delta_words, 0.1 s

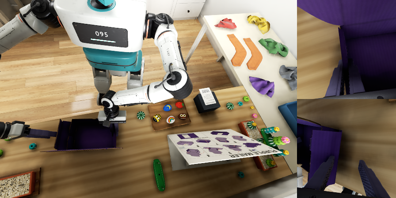R -419 758 108, 60 80 4, -80 60 -5, 60. L -102 788 127, 2 91 -42, -100 0 -5, 10. Base. Camera 819, 10 91 40, 99 -11 0

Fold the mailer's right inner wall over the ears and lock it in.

R right 2 up 9 tipright 3 L right 0 tipaway 0 close 1 B500500500
